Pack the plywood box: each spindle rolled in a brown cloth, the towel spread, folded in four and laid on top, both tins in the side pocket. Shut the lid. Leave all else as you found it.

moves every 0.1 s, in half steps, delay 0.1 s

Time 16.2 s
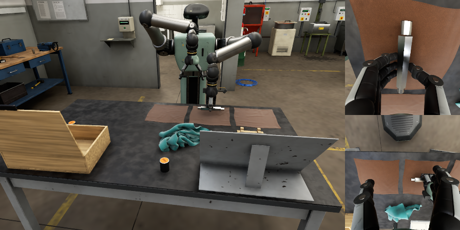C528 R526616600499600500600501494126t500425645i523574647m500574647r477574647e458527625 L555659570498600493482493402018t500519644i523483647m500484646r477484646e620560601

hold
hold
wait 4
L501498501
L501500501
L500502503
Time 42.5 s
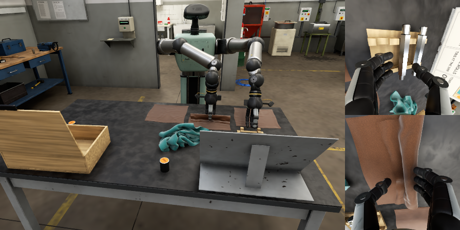C528 R551659546499600501518500598051t500465645i523533646m500533647r477533647e509567609 L600649496492589455485455412042t500531645i523471647m500471647r477471646e625567601

R493496490
R493498490
R495500489i500500499r500501500
R498500489r500501500e515506505
R496500490m500500499e503486503
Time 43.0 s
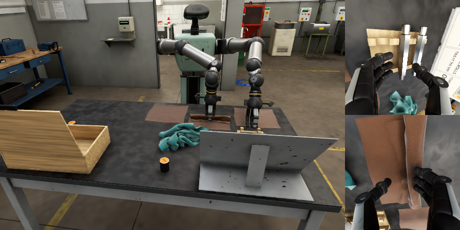C528 R550658542499600500518500598050t500465645i523533647m500533647r477532647e513569610 L600649496492589455485455412042t500531645i523471647m500471647r477471646e625566601

R493500498e499488501
hold
hold
hold
hold
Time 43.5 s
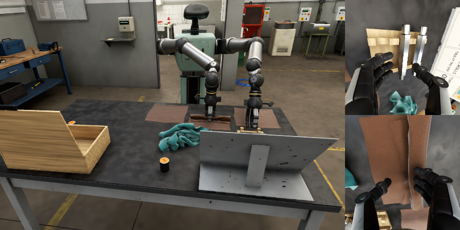C528 R550659541499600500518500598050t500465645i523533646m500532646r477533647e512566610 L600649496492589455485455412042t500531645i523471647m500471647r477471646e625566601

hold
R496502504
R496504504
hold
R498504504
R496502501i500501501
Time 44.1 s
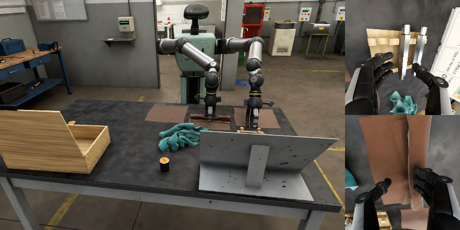C528 R550659540499600500518500598050t500465645i523533646m500532646r477532646e512566610 L600649496492589455485455412042t500531645i523471647m500471647r477471646e625566601

R494502500
hold
R497500503
hold
hold
hold
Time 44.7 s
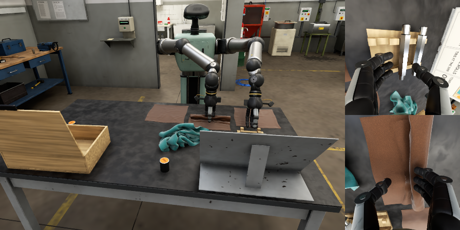C528 R549659540499600500518500598050t500465645i523534647m500532646r477533647e513567610 L600649496492589455485455412042t500531645i523471647m500471647r477471646e625567601

R497500506i500499500 L498496504
R497500508 L497496508 B502501500
R495500510 L497498511 B504502500
R494502511 L495498513 B505502500
R494500514 L494500514 B506502500
R491498520 L491496517 B508503500
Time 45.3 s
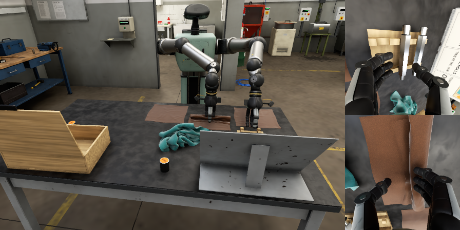C528 R549659540499600501518500598050t500465645i523533646m500532646r477533646e511565607 L600649497492589455485455412042t500531645i523471647m500471647r477471646e628566600

R491500522i500500501 L491496520 B509504500
R491500522 L492498524 B510505500
R491498525 L491498528 B511505500
R489500527i500501500 L491498528 B512505500
R488500528 L488498528 B513505500
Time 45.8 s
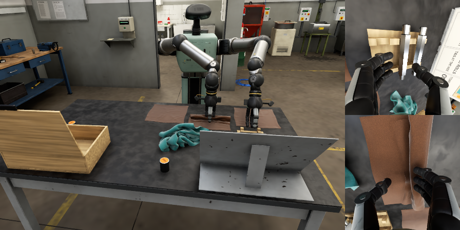C528 R549659540499600500518500598050t500465645i523532647m500532646r477533646e507559601 L600649497492589455485454412042t500531645i523471647m500471647r477471646e635564596

R488498531 L486498529 B514506500
R486498532 L488498531e508490506 B514506500
R486500532 L489498532 B514506500
R488498534 L488496534 B515506500
R488498534 L488496534 B516506500
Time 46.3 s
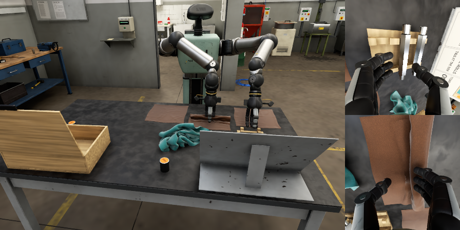C528 R549659540499600500518500598050t500465645i523533647m500532646r477533647e502554592 L600649497492589455485454412042t500531645i523471647m500471647r477471646e642561591

R486500532i500501500 L486498532 B516507500
R485500533 L486500532 B515507500
R488498534 L486498535 B515507499
R488498534 L488496534 B515506500
R488498534 L486496532 B515506500
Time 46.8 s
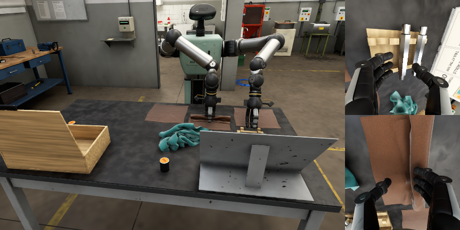C528 R549659540499600500518500598050t500465645i523533647m500532646r477533647e498551586 L599649497492589455485454412042t500531645i523471647m500471647r477471646e648560586

R488498528 L488500528 B513505500
R488498528 L488498528 B513505500
R489498527 L491498528 B512505500
R491498525 L492498527 B512505500
R491498522 L492498524 B510505500
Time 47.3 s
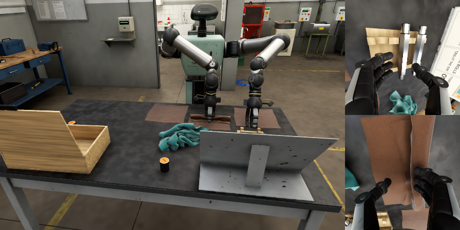C528 R549659540499600500518500598050t500465645i523533647m500532646r477533647e495548577 L599649496492589455485454412042t500531645i523471647m500471647r477471646e654560580

R492498521 L491496520 B509504500
R492498518 L491498517 B508503500
R492498515 L491496517 B507503500
R493500512 L494498514 B505502500
R497498511 L497498511 B504502500
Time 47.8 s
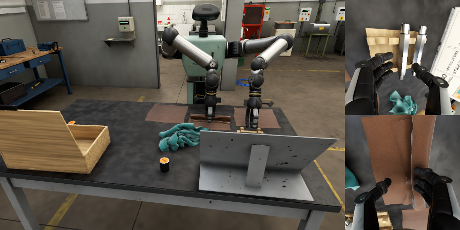C528 R549659539499600500518500598050t500465645i523533647m500532646r477533647e494547574 L599649496492589455485454412042t500531645i523471647m500471647r477471646e656559577

hold
R498498504
hold
hold
L497498503
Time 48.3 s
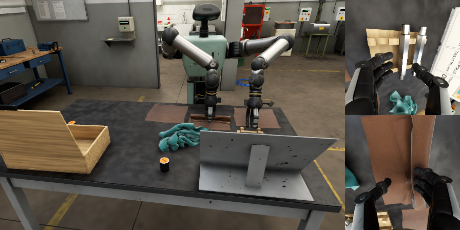C528 R549659540499600500518500598050t500465645i523533647m500532646r477533647e494547573 L600649496492589455485454412042t500531645i523471647m500471647r477471646e657559576

hold
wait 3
R497500503
R499502501
R499502501
R499502501
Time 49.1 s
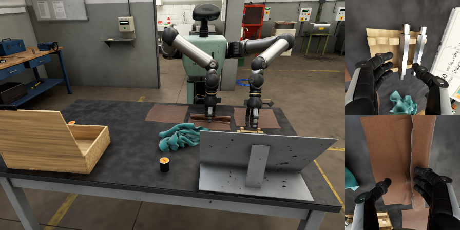C528 R549660539499600500518500598050t500465645i523533647m500532646r477533647e494547573 L599649496492589455485455412042t500531645i523471647m500471647r477471646e657559576

R497502503
R498502504i500499500
Ri500500501
Ri500501500
hold
Rm500501501
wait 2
R498494504497500500500i500501500m500500501
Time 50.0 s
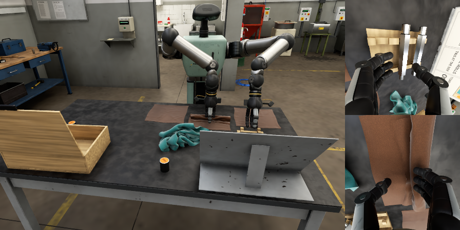C528 R549660539499600500518500598050t500465645i523532646m500532647r477532646e494548573 L599649496492589455485455412042t500531645i523471647m500471647r477471646e657559576

R498488507494500500500t500505500i500498500m500498500r500498500
R500480508492500500500t500501500i500499500m500499500r500499500
R500478511489500500500t500504500i500498500m500497499r500498500
R499484517487502501500t500501500i500499500m500500499r500499500
R501492521489502502500t500500501
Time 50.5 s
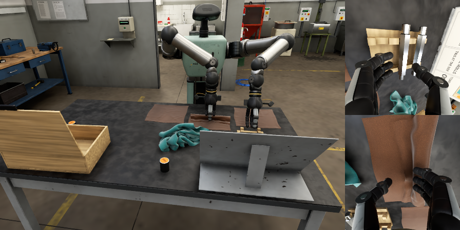C528 R550657541499600494518506598045t500468645i523531646m500530647r477531646e492544575 L599649496492589455485455412042t500531645i523471647m500471647r477471646e657559576

R502498523490500501500t500499500m500501500
R502500526489500502500
R502500526489500502500
R503500527489500502500
R503502527489500502500
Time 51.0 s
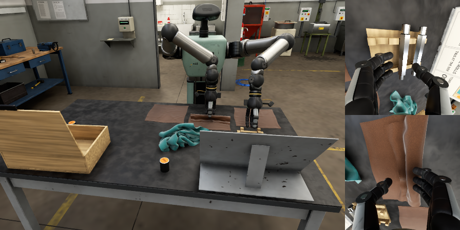C528 R550656547497599483518517597047t500467645i523531646m500531646r477531646e494541576 L599649496492589455485455412042t500531645i523471647m500471647r477471646e657559576

R502504526489500502500
R501512518489500502500
R500520514490500501500
R500522511492500500500
R500520508493500501500e520508498
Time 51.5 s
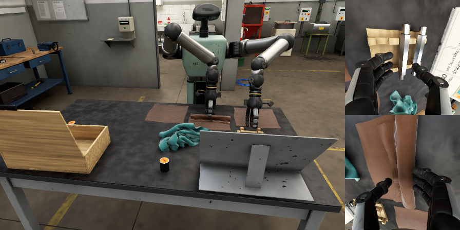C528 R551659551495596474517526595047t500467645i523531646m500531646r477531646e498542576 L599649496492589455485454412042t500531645i523471647m500471647r477471646e657559576

R500516506493500501500
R498510504
hold
hold
Ri500501501
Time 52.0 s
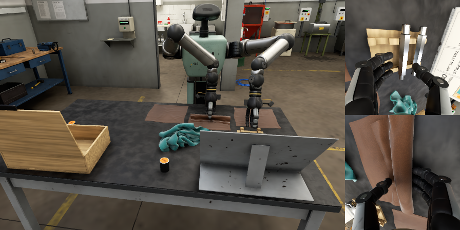C528 R552663552495595470517531594046t500467645i523530646m500531646r477531646e501543575 L600649496492589455485454412042t500531645i523471647m500471647r477471646e657559576

hold
Rt500502500i500499501m500499501r500499500
R498500504t500505500i500496500m500496500r500495500
R500500506i500495500
Rt500505500i500495500m500495500r500495500
Rt500505500i500495500m500495500r500495500
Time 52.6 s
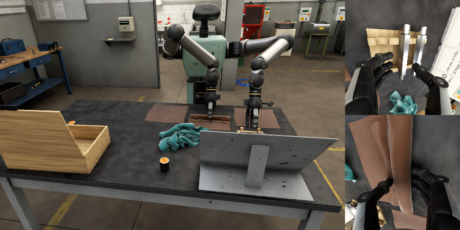C528 R552663553495595470517531594038t500471645i523526646m500527646r477526646e502543575 L599649496492589455485455412042t500531645i523471647m500471647r477471646e657559576

Rt500505500i500495500r500495500
R499498501500500500500t500505500i500495500m500495500
R497496500513500499500t500505500i500495500m500495500r500496500
R497494497528500495500t500505500i500495500r500496500
R497492494534500493500t500505500i500495500m500495500r500496500
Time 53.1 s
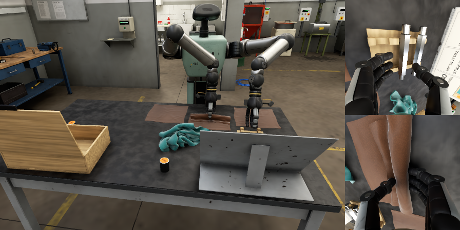C528 R552663552496598479518521596026t500477645i523519646m500520646r477520646e498544575 L600649496492589455485454412042t500531645i523471647m500471647r477471646e657559576

R496494496534500493500t500505500i500495500m500495500r500496500
R497496497536500494500t500506500i500495500r500495500
R497496497536500494500t500501499i500494499m500495500
R497500497534500493500t500501499i500494499m500495500r500495500
R496502496534500493500i500494499m500495500r500495500
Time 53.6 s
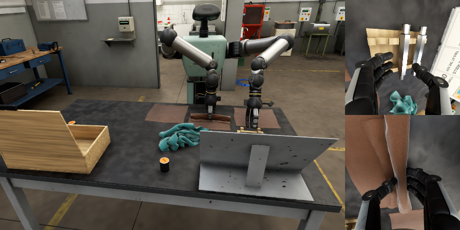C528 R551662551502599512519488598020t500478645i523515647m500515647r477515647e491550572 L600649496492589455485454412042t500531645i523471647m500471647r477471646e657559576

R496502496536498494500i500494500m500494500r500495500
R496504496536498494500t500501500m500493500r500494500
R497506497536500494500i500493499m500492499r500493499
R496510498533500494500t500501500i500491499m500494499r500492499
R496510501521500496500i500491498m500496498r500491498
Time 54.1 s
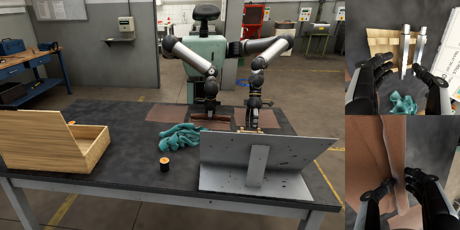C528 R551661550508590543516457589021t500475645i523513649m500513649r477513648e496558569 L599649496492589455485454412042t500531645i523471647m500471647r477471646e657559576

Rt500505498i500494497m500493497r500494497
R498510507t500509498i500492496m500492497r500493497
Rm500492497r500493497
Rt500511497i500492497m500491497
Rr500492497
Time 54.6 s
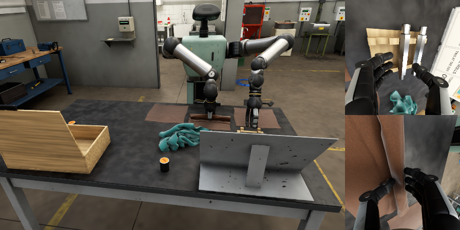C528 R551661550509589545516454587021t500474645i523512648m500512648r477512648e497559569 L599649496492589455485454412042t500531645i523471647m500471647r477471646e657559576

Rt500512497i500491497
Rt500513497
Rt500511497i500492497
Rt500510498m500492497r500493497
Rt500508499i500493498m500493498r500494498
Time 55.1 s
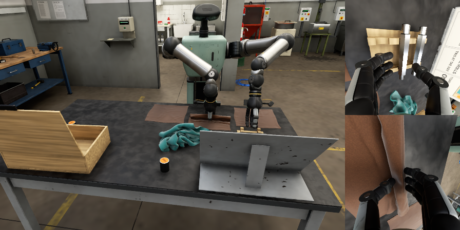C528 R551661550509589545516454587020t500475645i523512648m500512648r477512648e496559569 L599649496492589455485454412042t500531645i523471647m500471647r477471646e657559576

hold
hold
Rt500508498i500493497
Rt500509498m500492497
Rr500493497
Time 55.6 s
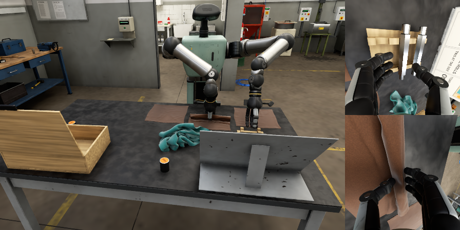C528 R551661550509589545516454587020t500475645i523512648m500513648r477513648e497559569 L599649496492589455485454412042t500531645i523471647m500471647r477471646e657559576

hold
Rt500508498
Rr500493498
hold
hold
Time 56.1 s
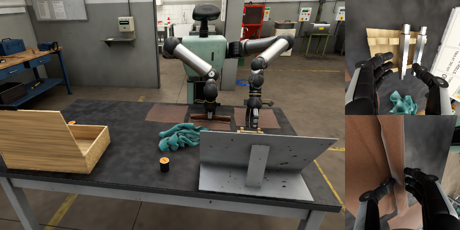C528 R551661550509589545516454587020t500475645i523512648m500512648r477512648e497559569 L599649496492589455485454412042t500531645i523471647m500471647r477471646e657559576

Rt500509498
Rt500510497i500492497m500491497r500492497
Rt500511497
Rt500512497i500491497
Rt500513497m500490497r500491497
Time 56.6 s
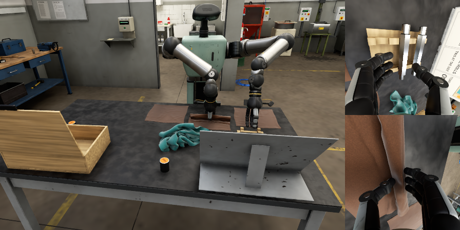C528 R551661550509589545516454587020t500475645i523512648m500512648r477512648e497559569 L599649496492589455485454412042t500531645i523471647m500471647r477471646e657559576

Rt500511498i500492497m500491497r500492497
Rt500508499i500493498m500492498r500493498
Rm500493498r500494498
hold
Rm500492497
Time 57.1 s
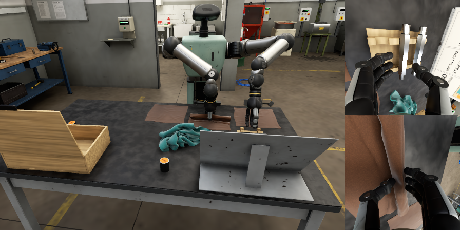C528 R551661550509589545516454587020t500475645i523512648m500513648r477513648e497559569 L599649496492589455485454412042t500531645i523471647m500471647r477471646e657559576

hold
hold
Rt500508498
Rt500509498i500493497r500493498
Rt500510497i500492497m500491497r500492497
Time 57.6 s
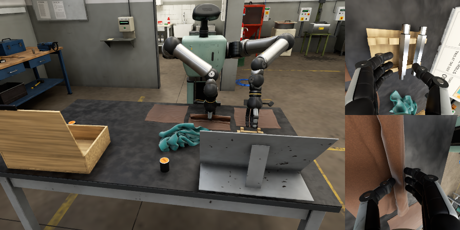C528 R551661550509589545516454587020t500475645i523512648m500512648r477512648e497559569 L599649496492589455485454412042t500531645i523471647m500471647r477471646e657559576

Rt500511497
Rt500512497i500491497
hold
Rt500509498i500493497m500492497r500493497
Rt500507499r500494498
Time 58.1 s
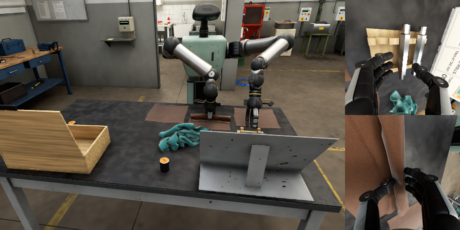C528 R551661550509589545516454587020t500475645i523512648m500513648r477513648e497559569 L599649496492589455485454412042t500531645i523471647m500471647r477471646e657559576

hold
Ri500494498m500493498
R496506504t500505499i500498499m500498499r500499499
R496502501500498503500t500499499i500508499m500508499r500508499
R497500503490498504500t500495500i500516499m500515499r500516499
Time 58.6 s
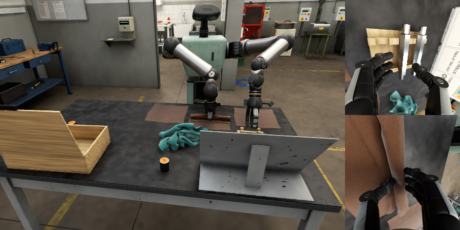C528 R551661550508589546516454587021t500475645i523513647m500514648r477514647e497559569 L600649496492589455485455412042t500531645i523471647m500471647r477471646e657559576

R497496506476500506500t500494500i500517499m500516499r500516499
R497492508469500505500r500511500e478466509
R498492510467500506500i500505500m500505500
R500496508467502506500
R501500507467502506500
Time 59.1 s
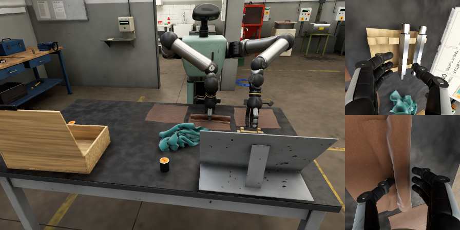C528 R551661550503598521518479596042t500470645i523529647m500529647r477529647e492551571 L599649496492589455485454412042t500531645i523471647m500471647r477471646e657559576

R500502506469500505500
R500504506469500505500
R500506508467500506500
R500508508467500506500
R500510508467500506500
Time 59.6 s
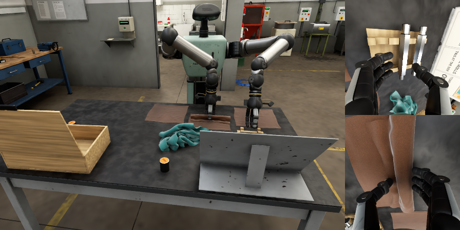C528 R551662551498600491518509598042t500470645i523529647m500529647r477529647e494546573 L599649496492589455485455412042t500531645i523471647m500471647r477471646e657559576

R500512508470500506500e537492507
R498508504481500504500
R497502503493500501500
Rm500501500
hold
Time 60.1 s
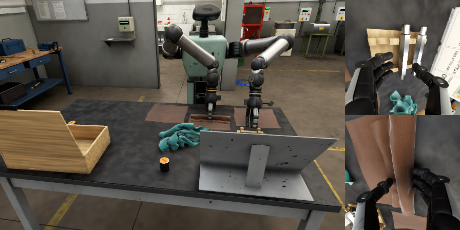C528 R551663551495597477518524595041t500470645i523529646m500528647r477529647e499545574 L600649496492589455485454412042t500531645i523471647m500471647r477471646e657559576

Rt500501500i500499500m500499500r500499500
Rt500504500i500495500m500495500r500495500
Rt500505500
Rm500495500r500495500
Rt500505500i500496500m500495500r500495500
Rt500504500i500496500m500495500r500496500
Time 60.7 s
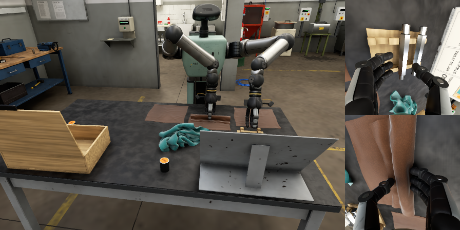C528 R551664551495597477518524596032t500474645i523524646m500523646r477524646e499545574 L599649496492589455485455412042t500531645i523471647m500471647r477471646e657559576

Rt500504500i500496500m500495500r500496500
Rt500504500i500496500m500495500r500495500
Rt500504500i500496500m500495500
Rt500505500i500496500m500495500r500495500
Rt500501500i500495500m500494500r500494500
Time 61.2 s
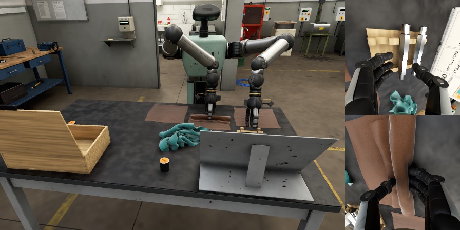C528 R551664551495597477518524596026t500476645i523519647m500519647r477520647e499545574 L599649496492589455485454412042t500531645i523471647m500471647r477471646e657559576

Ri500495500m500493500
Ri500494500m500493499r500493499
Ri500494500m500492499r500492499
Ri500493499m500492499
Rt500503499i500493499m500492499r500492499
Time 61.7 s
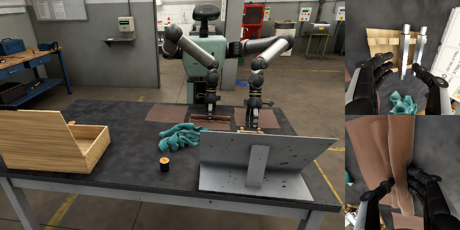C528 R551664551495597477518524596025t500473646i523515648m500515648r477516648e499545574 L599649496492589455485455412042t500531645i523471647m500471647r477471646e657559576

Ri500492499m500497499r500492499
Rt500504499r500492499
Rt500504499i500492499r500494499
Rt500508497i500495497m500494498r500494497
Rt500519494i500490495m500489496r500489495
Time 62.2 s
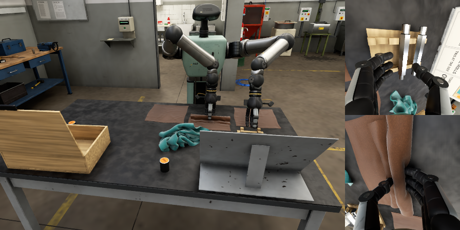C528 R551664551495597477518524596025t500470646i523512648m500513647r477512648e499545574 L599649496492589455485455412042t500531645i523471647m500471647r477471646e657559576

Rt500529489i500485493m500485494r500485493
Rt500532487i500484493m500484493r500483492
hold
hold
R499494501513500496500
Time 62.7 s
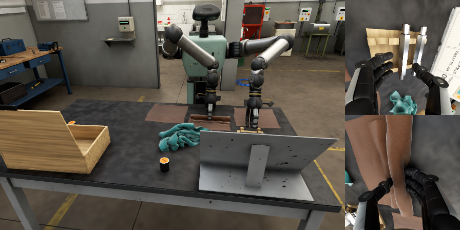C528 R551664551495597477518524595023t500471646i523511647m500511647r477512647e499545574 L599649496492589455485455412042t500531645i523471647m500471647r477471646e657559576

R499490499527500494500
R497488497533500494500
R497488497533500494500
R499488499533500494500
R499490499534500493500
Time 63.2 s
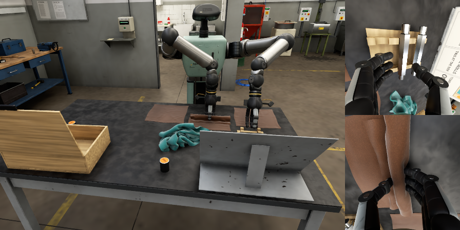C528 R551663551499600499519501598022t500472645i523511647m500511647r477512647e493548573 L599649496492589455485455412042t500531645i523471647m500471647r477471646e657559576

R497492497534500493500
R496494496533500494500t500530488
R497494497533498494500
R499496499533498494500
R497496497533500494500
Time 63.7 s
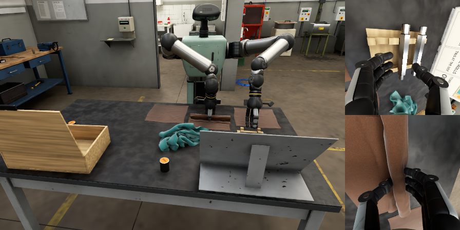C528 R551662550505594533517466593022t500472645i523511647m500511647r477512647e494556570 L599649496492589455485455412042t500531645i523471647m500471647r477471646e657559577

R496496498530500494500
R497498500519500496500
hold
hold
hold
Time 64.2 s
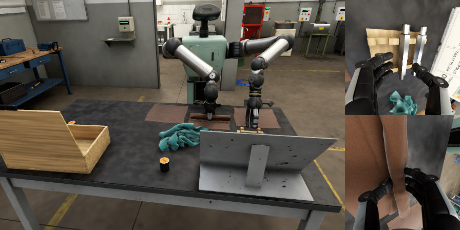C528 R551662550508587549516450585022t500472645i523511647m500512647r477512648e499560569 L599649496492589455485455412042t500531645i523471647m500471647r477471646e657559576

hold
hold
hold
hold
hold
hold
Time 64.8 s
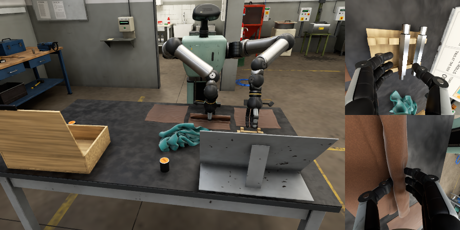C528 R551662550508587549516450585022t500473645i523512647m500512647r477512648e499560569 L599649496492589455485455412042t500531645i523471647m500471647r477471646e657559576

hold
hold
hold
hold
hold
